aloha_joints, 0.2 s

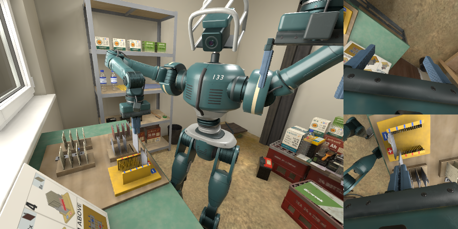R joints 114 45 -111 121 -77 79 5, 374 -162 1050, -1 -1 -100, 92 -39 -1, 2. L joints -12 134 37 96 136 -101 30, 372 309 1306, 0 0 -100, 0 100 0, 110. Torso joints 452. Base. Camera 755 288 1350, -76 -54 -36, -59 80 5
[-0.205, 2.346, 0.643, 1.671, 2.373, -1.758, 0.522, 1.00, 1.984, 0.786, -1.934, 2.114, -1.342, 1.382, 0.084, 0.02, 0.452, 0.000, 0.000, 0.000]

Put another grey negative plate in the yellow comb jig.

[-0.204, 2.346, 0.643, 1.672, 2.375, -1.758, 0.523, 1.00, 1.935, 0.646, -1.911, 2.017, -1.357, 1.346, 0.131, 0.00, 0.452, 0.000, 0.000, 0.000]
